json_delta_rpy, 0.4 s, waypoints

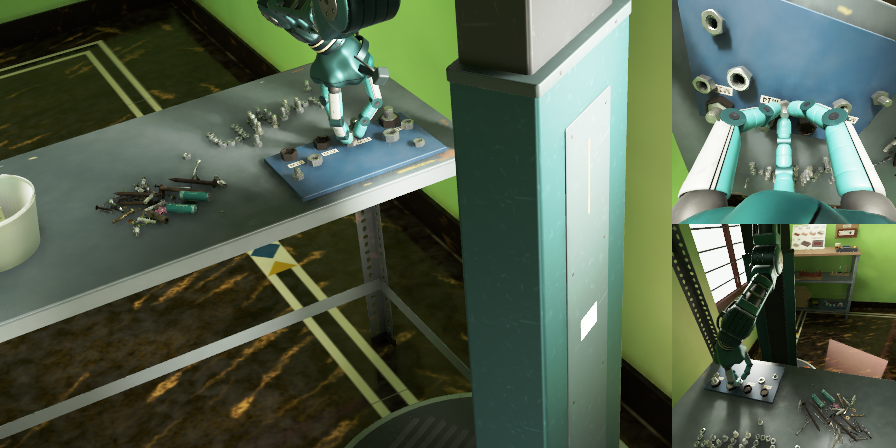R 325 -204 735, 0 0 -100, 69 72 0, 12, tips 0 -13 153, 13 7 152, -13 7 152. Base. Camera -648 1034 1566, 54 -65 -54, -81 -57 -12

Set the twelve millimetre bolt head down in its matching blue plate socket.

{"arm": {"position": {"x": 0.0, "y": 0.1, "z": 0.3}, "grip": 0.00, "thumb": {"thumb_x": 0.0, "thumb_y": 13.3, "thumb_z": -6.9}, "index": {"index_x": -16.3, "index_y": -9.8, "index_z": -9.7}, "middle": {"middle_x": 16.5, "middle_y": -9.9, "middle_z": -9.8}}, "base": {"forward": 0.1, "left": 0.0, "turn_left": 0.0}}
